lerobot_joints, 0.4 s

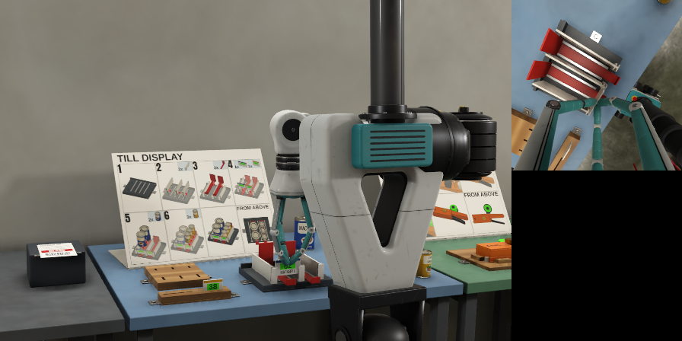R joints 91 40 -85 111 -92 94 77, 444 -83 888, -1 -1 -100, -100 10 1, 0, tips 0 -7 198, 4 4 199, -4 4 199. Torso joints 292. Base. Camera -892 672 1298, 89 -44 -14, -45 -89 2
{"j1.pos": 91.0, "j2.pos": 40.0, "j3.pos": -85.2, "j4.pos": 111.3, "j5.pos": -91.8, "j6.pos": 93.9, "j7.pos": 76.6, "grip.pos": 0, "thumb_x.pos": 0.0, "thumb_y.pos": -7.1, "thumb_z.pos": 198.4, "index_x.pos": 4.1, "index_y.pos": 3.5, "index_z.pos": 198.8, "middle_x.pos": -4.0, "middle_y.pos": 3.6, "middle_z.pos": 199.0, "t1.pos": 291.7, "forward.pos": 0.0, "left.pos": 0.0, "turn_left.pos": 0.0}

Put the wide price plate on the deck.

{"j1.pos": 90.1, "j2.pos": 40.0, "j3.pos": -85.7, "j4.pos": 111.4, "j5.pos": -92.8, "j6.pos": 93.1, "j7.pos": 76.7, "grip.pos": 9, "thumb_x.pos": 0.0, "thumb_y.pos": 8.7, "thumb_z.pos": 192.2, "index_x.pos": -14.9, "index_y.pos": -8.5, "index_z.pos": 189.3, "middle_x.pos": 15.2, "middle_y.pos": -8.4, "middle_z.pos": 189.5, "t1.pos": 291.7, "forward.pos": 0.1, "left.pos": 0.0, "turn_left.pos": 0.0}
